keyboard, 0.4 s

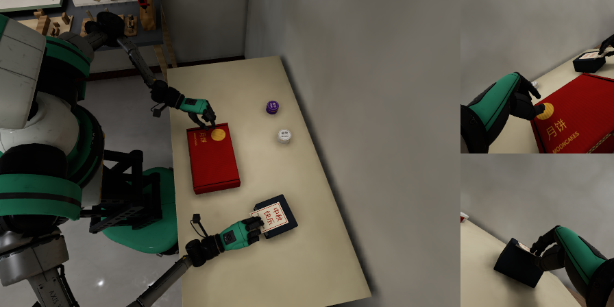R 98 773 115, 79 53 31, 49 -85 19, 2, tips 15 36 125, 24 54 126, 7 54 126, -10 40 66, -21 39 59. L -75 723 467, 45 84 -31, -87 48 5, 5, tips 15 -32 125, 16 -61 125, 6 -43 74, -10 -40 66, -21 -39 59. Base. Camera 854, 1 90 44, 100 -1 0

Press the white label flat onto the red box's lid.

R> r9 x2 thumb 2 12 -5 index -2 -4 -3 middle -1 -6 -3 ring 0 0 -4 little 0 0 -3 L> d15 r9 w34 k1 e5 l2
